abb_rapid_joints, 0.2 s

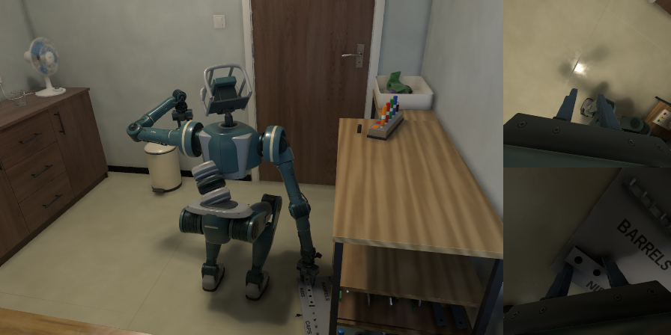R joints -22 23 -20 39 -127 15 -3, 18 -382 23, 1 1 -100, -37 -93 -1, 55. L joints 68 89 -36 126 -74 114 60, 302 381 737, 8 3 -100, 34 -94 0, 36. Torso joints 23. Base. Camera -1472 -591 1486, 85 28 -45, 29 -96 -5
T_ROB_R: MoveAbsJ [-22.3,22.7,-19.5,39.3,-127.4,15.4,-2.7], vmax, fine, tool0;
T_ROB_R: g_MoveTo 54.5;
T_ROB_L: MoveAbsJ [68.3,88.8,-35.7,125.9,-74.5,113.5,59.7], vmax, fine, tool0;
T_ROB_L: g_MoveTo 36.2;
Set_torso [22.6];
Set_base [0.0,0.0,0.0];

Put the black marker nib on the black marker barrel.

T_ROB_R: MoveAbsJ [-22.3,21.5,-17.5,38.1,-127.4,15.9,0.9], vmax, fine, tool0;
T_ROB_R: g_MoveTo 0.3;
